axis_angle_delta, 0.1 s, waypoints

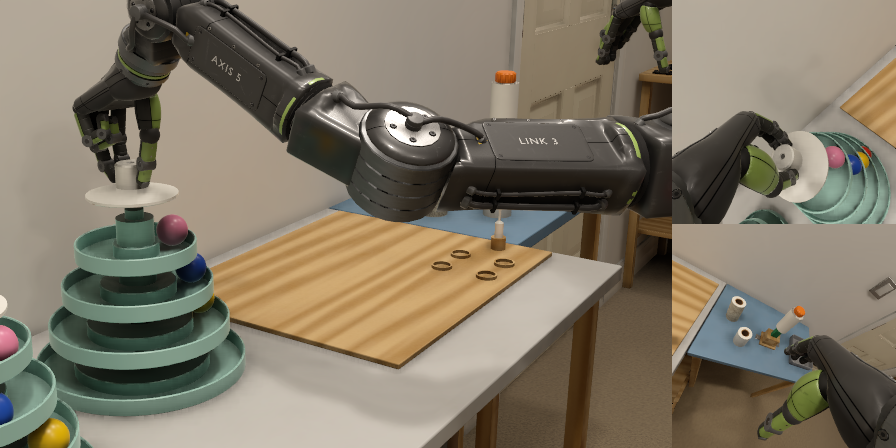R 477 -316 294, 0 0 -100, 100 0 0, 96, tips 15 -12 123, 21 106 124, 4 106 125, -13 107 122, -28 104 102. L 522 598 248, 0 -1 -100, -99 -13 0, 27, tips 15 -25 124, 23 -68 125, 6 -67 125, -10 -42 56, -22 -42 51. Base. Camera -483 1141 543, 73 -62 -30, -65 -76 1

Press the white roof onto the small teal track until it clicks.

right position: 0.0 0.0 0.0; rotation: 0.71 -0.70 -0.07 0.1
left position: 0.0 0.1 -0.4; rotation: 0.96 -0.19 -0.21 0.3; gripper: 1.3; thumb: 0.3 -3.3 -1.2; index: -0.2 1.7 -0.6; middle: 0.0 1.7 -0.7; ring: 0.0 0.1 0.1; little: 0.1 0.1 0.0
base: 0.0 0.0 0.0
